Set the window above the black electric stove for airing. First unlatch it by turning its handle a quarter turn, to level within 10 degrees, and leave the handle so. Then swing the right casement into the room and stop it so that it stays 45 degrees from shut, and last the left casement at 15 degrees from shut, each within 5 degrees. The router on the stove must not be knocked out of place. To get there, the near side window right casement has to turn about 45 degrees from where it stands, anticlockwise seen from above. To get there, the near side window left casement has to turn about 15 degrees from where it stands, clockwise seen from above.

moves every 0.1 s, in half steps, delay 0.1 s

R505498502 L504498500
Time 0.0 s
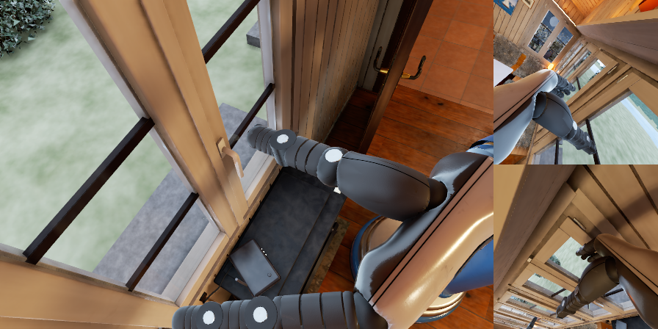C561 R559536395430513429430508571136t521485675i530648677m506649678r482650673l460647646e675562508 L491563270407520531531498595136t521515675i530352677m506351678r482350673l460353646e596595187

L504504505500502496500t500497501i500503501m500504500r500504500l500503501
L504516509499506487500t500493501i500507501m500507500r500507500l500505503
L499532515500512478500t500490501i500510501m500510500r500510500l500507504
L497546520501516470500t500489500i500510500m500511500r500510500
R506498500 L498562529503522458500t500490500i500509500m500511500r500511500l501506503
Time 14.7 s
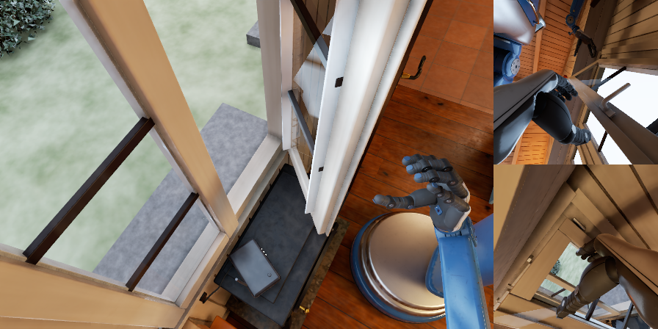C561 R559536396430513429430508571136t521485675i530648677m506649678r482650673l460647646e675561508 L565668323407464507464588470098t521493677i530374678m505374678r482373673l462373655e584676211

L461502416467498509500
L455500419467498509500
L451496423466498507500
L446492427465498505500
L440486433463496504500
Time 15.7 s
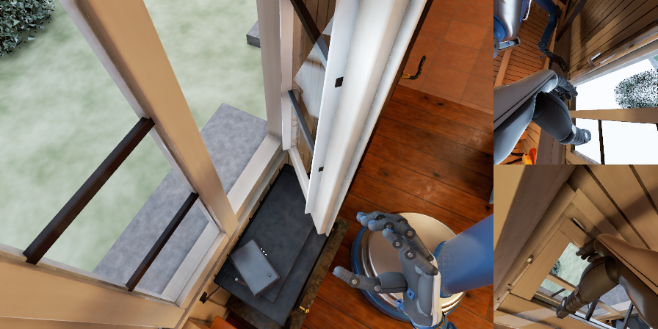C561 R559536395430513429430508571136t521485675i530648677m506649678r482650673l460647646e675562508 L534664288410470532457548424098t521493677i530374678m505374678r482373673l462373655e565597202

L428468485461498494500
L427468494460500492500
L427466505462500491500
L429466515462500491500
L428464524461502489500e506386575
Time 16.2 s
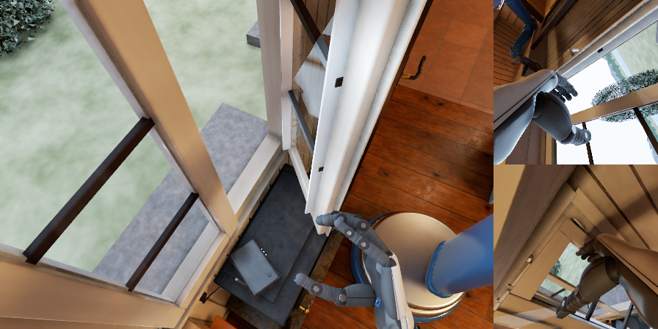C561 R559536395430513429430508571136t521485675i530648677m506649678r482650673l460647646e675562508 L514658287409488539459522411098t521493677i530374678m505374678r482373673l462373655e566563214

L427462533463504489500e504390587
L424464547467502487500e502404587
L421466561475500484500e517432555
L423466571483500483500e534466504
L426466574489498483500e531492481
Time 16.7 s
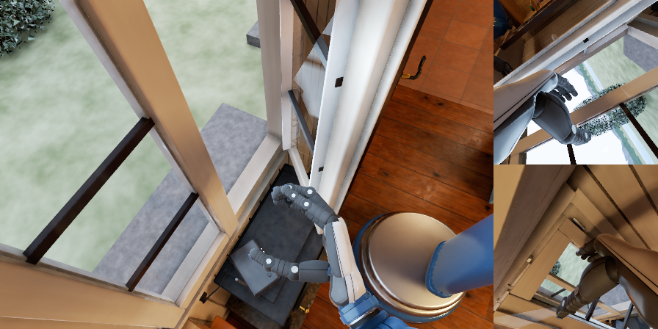C561 R559536396430513429430508571136t521485675i530648677m506649678r482650673l460647646e675561508 L492651299409510541459501409098t521493677i530374678m505374678r482373673l462373655e568538232

L432466578492498484500e515508479
L438470584494498485500
L447476583495500487500e478514504
L456482575496500489500e477522496
L468484560496500491500e478520498
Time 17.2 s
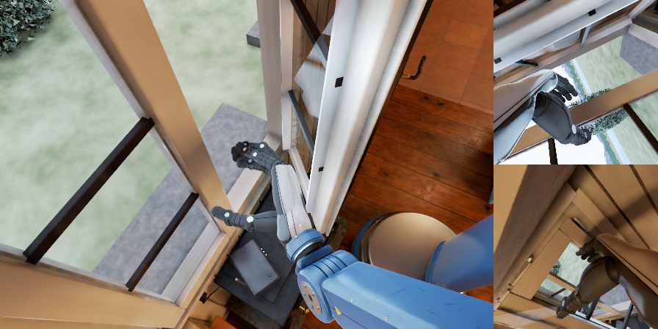C561 R559536395430513429430508571136t521484675i530648677m506649678r482650673l460647646e675561508 L475646320411525537462500408098t521493677i530374678m505374678r482373673l462373655e571539230

L478486543498500494500e478510511
L491490527
hold
hold
hold
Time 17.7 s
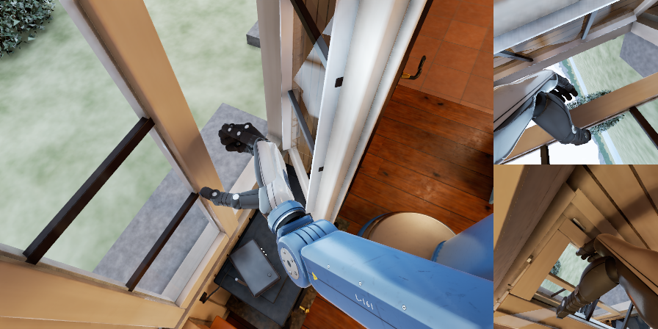C561 R559536396430513429430508571136t521484675i530648677m506649678r482650673l460647646e675561508 L470644328411529536462500407098t521493677i530374678m505374678r482373673l462373655e568541230

L499496503
L479500517
L459506531499500498500e455522522
L446510538e447526529
L448508537t500498500m500502500r500502500l499500500e449526529
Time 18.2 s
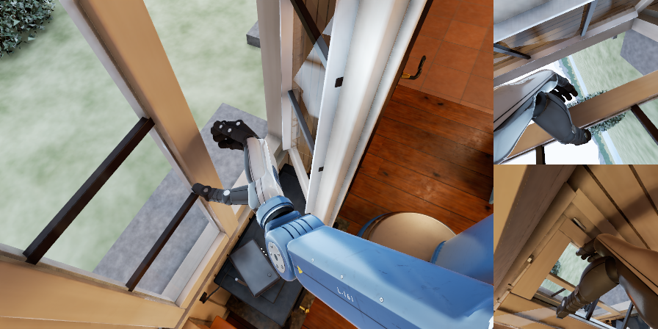C561 R559536395430513429430508571136t521484675i530648677m506649678r482650673l460647646e675561508 L464645332412529536462500407098t521493677i530374678m505374678r482373673l462373655e563543232

L460504529t500495500i500504500m500505500r500505500l499503500e460524524
L475500518i500507500l499503500e469518521
L492498507t500495500i500504500m500505500r500505500
L503494501t500496500i500504500m500504500r500505500
Lt500493500i500505500m500507500r500507500l499499498
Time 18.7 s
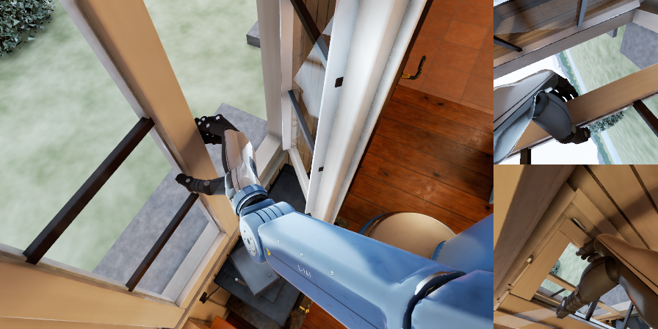C561 R559536395430513429430508571136t521484675i530648677m506649678r482650673l460647646e675561508 L455647337411530536462500407087t521489677i530380678m505380678r482379673l462381657e556547236

Lt500491500i500509500m500509500r500509500l499494498
Lt500489500i500510500m500511500r500510500l499492498
Lt500489500i500511500m500501500r500505500
L501498504t500489500i500500499r500499500
Lt499500500i500501500m500502499r500501500l500501500
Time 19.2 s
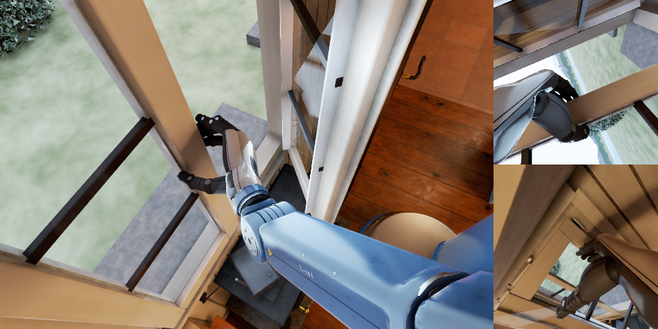C561 R559536396430513429430508571136t521484675i530648677m506649678r482650673l460647646e675561508 L455647337411529536463500407072t522482677i530390679m505388679r482388673l461372655e556547237

Lt500490499i500507499m500506499
Lt501479497i500514498m500509498r500503499l500502501
Lt501470495i500517497m500510498r500504499l500503501
Lr500504499
L507498495501506502500t500472495i499518497m501512498l500501500
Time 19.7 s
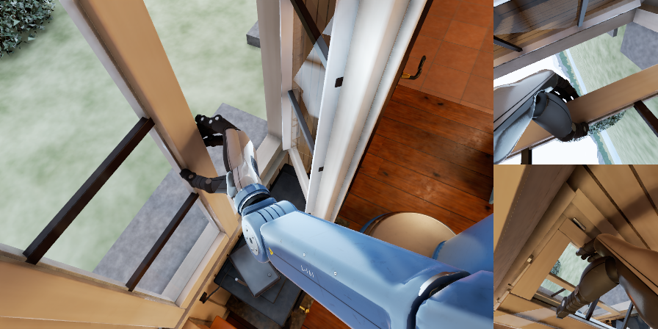C561 R559536395430513429430508571136t521484675i530648677m506649678r482650673l460647646e675561508 L455647337411530535463500407065t523476676i530391678m505389678r482389672l461375656e556547236

L521498488501512502500
L539496474500516500500i499519497m501513498e512488498
L559496458500522500500m500512497r501504500e521478498
L571496446500526500500e522474500
L572496442500526500500e519476503
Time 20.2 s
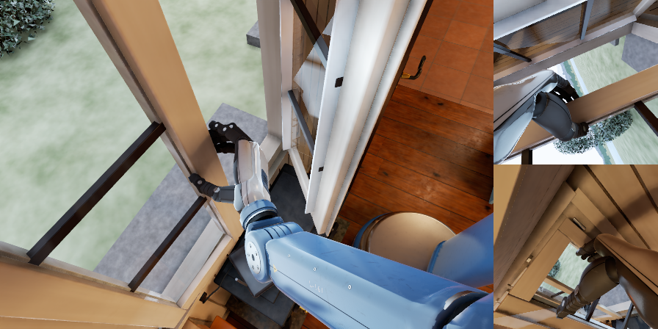C561 R558536396431513429430508571136t521485675i530648677m506649678r482650673l460647646e675561508 L464647332416529546452500413063t522476676i530392678m506391678r482390672l461375655e559545234

L557496448500522500500e510482509
L539496461500516500500t501473495i500516497m500510498r500503500l500501500
L522496479497510499500
L510496494
Lt501475496i499515498
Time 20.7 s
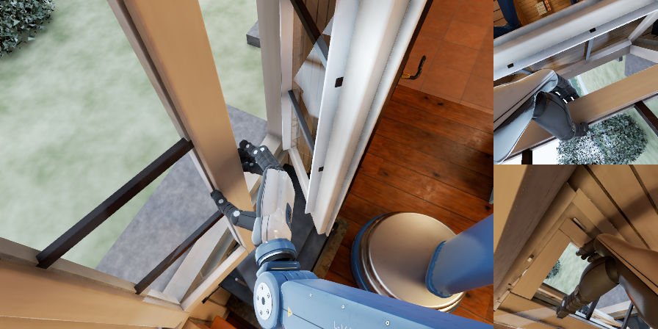C561 R559536395430513429430508571136t521484675i530648677m506649678r482650673l460647646e675561508 L475647321425529559438500422063t523477677i530393678m506391678r483390673l461376655e564540234

hold
Lm500509498
L504498499t501487498i500507499m500505499r500501500
Lt500499500i501500500m501500500r500499500
Lt500501500m500499500l500499500
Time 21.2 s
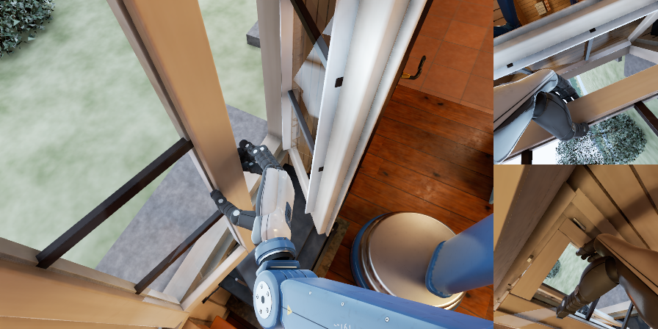C561 R559536395430513429430508571136t521484675i530648677m506649678r482650673l460647646e675561508 L475647322425529559438499421064t522477677i530393678m505391678r482390673l461376655e565539235

Li500499500r500499500
Lt500501500m500499500r500499500
Li500499500m500499500r500498500l500499500
L504496500t500505500i500495500m500495500r500495500l500495499
Lt500507499i500490499m500491499r500492500l500492497
Lt499508499i500489499m500491499r500492500l500492497
Lt499504500i500494500
